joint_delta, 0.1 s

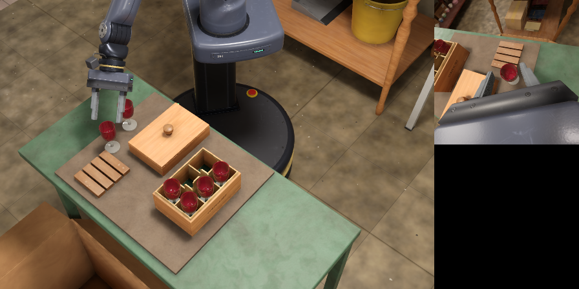R joints 59 40 106 102 28 48, 403 -381 129, 69 -26 -68, -36 -93 0, 58. Torso joints 503. Base. Camera 1408 -242 1260, -60 9 -79, 18 98 -2

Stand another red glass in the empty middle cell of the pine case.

R496516492519500482500 B500500500
